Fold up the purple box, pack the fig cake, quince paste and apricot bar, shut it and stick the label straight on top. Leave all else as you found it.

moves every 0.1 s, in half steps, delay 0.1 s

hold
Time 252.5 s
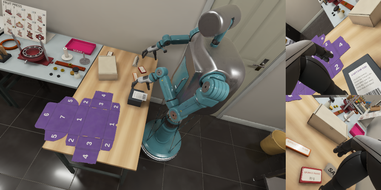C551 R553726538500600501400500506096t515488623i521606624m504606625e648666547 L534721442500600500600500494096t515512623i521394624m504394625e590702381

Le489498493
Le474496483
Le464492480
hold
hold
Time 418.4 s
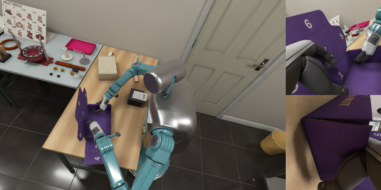C551 R454764413425566497504501400030t515510624i521555626m504555625e527725497 L469735361496587549574536443056t515488624i521418625m504418626e524724267

Rt500514499i499495497m500498498 L518506409512476481500
Rt502528496i498488494m500496497 L514506421508478485500
Rt503540490i498482489m500492494 L510508429507478487500
R498514504t503533490i499480488m500491495e510508501 L511514435510480485500e514326481
Rt502524492i499479487 L515522437510480483500
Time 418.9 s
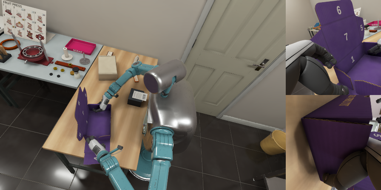C551 R454764414425567497505500400004t516529622i520547623m504549622e527724497 L473736339496582557589529464056t515488624i521418625m504418626e543694250

R498516504 L513528433510478483500
R498518504t502524491i499480488m502493496 L513538435512476483500
R498520504 L512546439512474481500
R498522504t503526490i499483490m502494497 L513554437512474481500
L515558435510472479500
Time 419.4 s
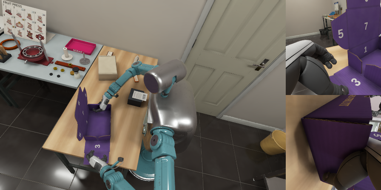C551 R454764414426567497505500400004t515529622i520547623m504549622e527724497 L477744322496576565598517486056t515488624i521418625m504418626e550677249

L515560437510472479500
R498524504 L512562445510474481500
L508564463510480485500
L504562482507488489500
L500552498503494492500
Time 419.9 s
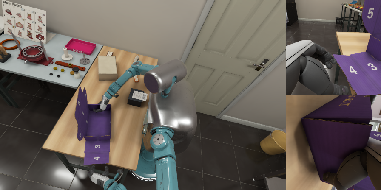C551 R454764413426567497505500400004t516529622i520547623m505549623e527724497 L480759309492570571600502509056t515488624i521418625m504418626e556682248

L498536502500496496500
L498518502
hold
hold
hold
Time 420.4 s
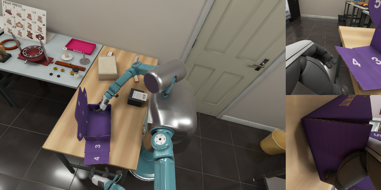C551 R454764413426567497505500400004t515529622i520547623m505549623e527724497 L480766309492570571599500511056t515488624i521418625m504418626e553687248

hold
hold
L500498500
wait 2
L498502502
L497506508
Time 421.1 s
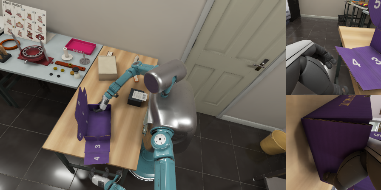C551 R454764413426567497505500400004t515529622i520547623m505549623e527724497 L480765309492570571599500511056t515488624i521418625m504418626e554686248

L497508514
L495508524
L495506532
L492502539
L491498545
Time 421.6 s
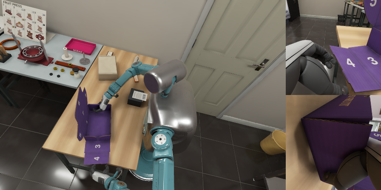C551 R454764413426567497505500400004t515529622i520547623m505549623e527724497 L480767315492570571599500511056t515488624i521418625m504418626e551688248

L493494552
L492492553
L493492552
L493490548500502502500
L492484539499508508500i500501500
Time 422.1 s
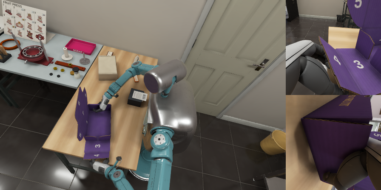C551 R454764413426567497505500400004t515529622i520547623m505549623e527724497 L478765328492570571599500511056t515488624i521418625m504418626e543691249

L491478529498516516500
L488478519498522522500
L486480515497526526500
L487484511495528526500i501499500
L489488507493528525500
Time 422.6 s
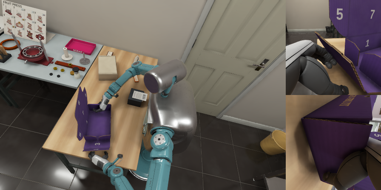C551 R454764414426567497505500400004t515529622i520547623m505549623e527724497 L476759333492570571598518494054t515488624i520420625m504418626e541693250

L487490505493526525500i501498500
L487490507494526523500i501497500
L487490507494526523500
L485490506493526525500i501496500
L485488508493528525500
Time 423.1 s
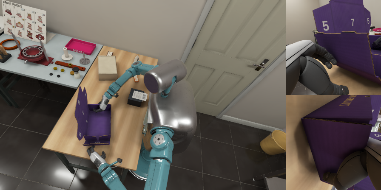C551 R454764414426567497505500400004t516529622i520547623m505549623e527724497 L473756335492572569588538471055t515488624i521420625m504418626e539693250

L485488510491530525500
L483490510491530525500e467494509
L483490512491530525500i500497500
L483490512491530525500
L484490514492530523500
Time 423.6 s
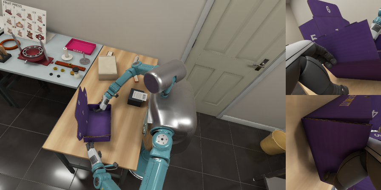C551 R454764414426567497505500400004t515529622i520547623m505549623e527724497 L469753337493575565566553446055t515488624i521418625m504418626e532693252

L484490516492530523500
L484490518492530523500
L484492520492530523500
L481492524492530523500i500498501
L481492528494530523500
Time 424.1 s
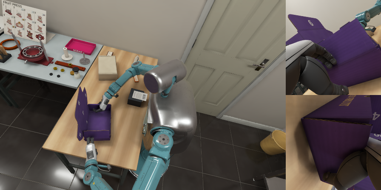C551 R454764413426567497505500400004t515529622i520547623m505549623e527724497 L466751341493579561536559428056t515488624i521418625m504418626e523692255

L483496528494528519500
L487502529494522515500
L489510525493516511500
L492518519493510507500
L495526512494504503500
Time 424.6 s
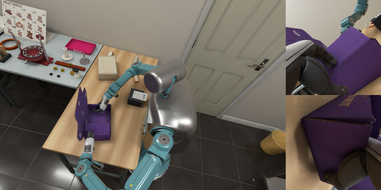C551 R454764413426567497505500400004t515529622i520547623m505549623e527724497 L462750347494581558511559420056t515488624i521417626m505418625e513691261

L497534508492500499500i500499499
L497534506i500501499
L497530506m499503501
Li500504500m499505500
Li500505500m499506500
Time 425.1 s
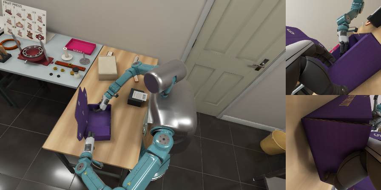C551 R454764414426567497505500400004t515529622i520547623m505549623e527724497 L462754349493582557509557419059t515488624i521414625m504414625e511693263

Li500506500
L498514498i500506500m500507500
Li500507501m500507500
hold
L500510504494500497500m501507500
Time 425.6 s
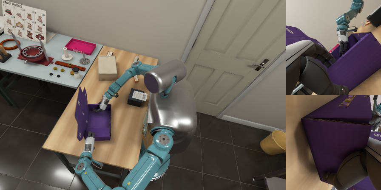C551 R454764414426567497505500400004t515529622i520547623m505549623e527724497 L462754349493582557509557418057t515488624i521416625m503416625e510693263

L499510512490500497500i500506500
L497508526484498496500i500506500
L496508538480498496500
L495508544474498497500m500503499
L495508544470498501500i500501499
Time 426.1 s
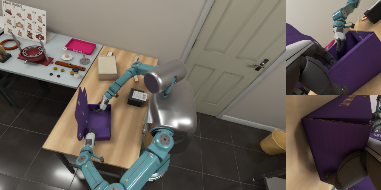C551 R454764413426567497505500400004t515529622i520547623m505549623e527724497 L462755355495588547510548413052t515488624i521422626m504422625e506690266

L497506532469498509500m500499500
L500506520470498515500i500499499
L501506510476498514500i500498500m500498500
L499504506485498510500i500498500m500497500
L498504502491500505500i500498501
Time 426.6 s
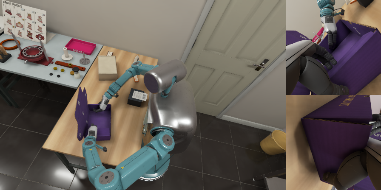C551 R454764414426567497505500400004t515529622i520547623m505549623e527724497 L461756360486596525508526404053t515489624i521421625m504421625e498676275

Lt500499500i500498501
hold
L498502502500500500500m500499500
hold
hold
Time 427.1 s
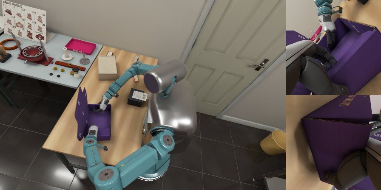C551 R454764413426567497505500400004t515529622i520547623m505549623e527724497 L461756360484596522508524403056t515489624i521418626m504418625e497673277

hold
hold
L498504500
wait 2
L498504502496498504500t500497500i500500499m500502501
L500506502491498507500t500495500m500505501
L500506502487498511500t500499500m500505500
L500506502485496512500t500494499i500505500m500502499
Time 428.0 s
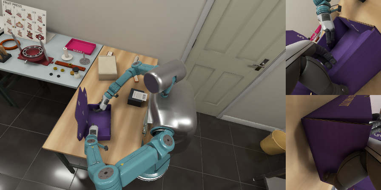C551 R454764414426567497505500400004t515529622i520547623m505549623e527724497 L461757360481596520508521403054t515488625i521418625m504419626e496671278

Re514516497 L500506502482496514500t500493499e489468527
L502508500480496516500i500505500m500502499
L504512496476494520500t500492500i500505500m500502500e495494510
L505512494480496520500t500492500i500506500m500503500e498510496
L503512494486498517500t501492499i500506500m500503500e501528486
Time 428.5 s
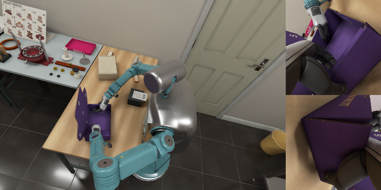C551 R454764413426567497505500400004t515529622i520547623m505549623e527724497 L462758360467594503510507401046t515483624i521421625m504423625e494665284

L502512496492498517500t501492499i500508499m500504500e502532484
L502512496494498515500t501492499i500509499m500504500e504536480
L500512496497498514500t501492499i499510499m500504500
L501512494497500514500t501491499i499509499m500504500
L501512494499500512500t501490498i500509498m500505499e508536483
